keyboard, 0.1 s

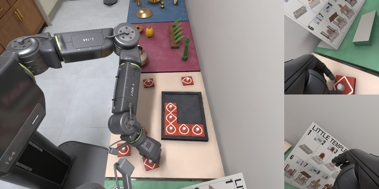R 24 426 -5, 0 100 0, 98 0 -22, 81, tips 13 -10 103, 18 89 104, 3 90 105, -11 90 102, -24 88 86. L -16 665 198, 0 100 0, -88 0 48, 13, tips 12 -22 104, 13 -57 105, 5 -37 62, -8 -34 55, -18 -33 50. Base. Camera 703, -6 80 60, 100 7 0

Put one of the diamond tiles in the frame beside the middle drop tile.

L> f5 x3 thumb 1 -3 0 index 0 2 0
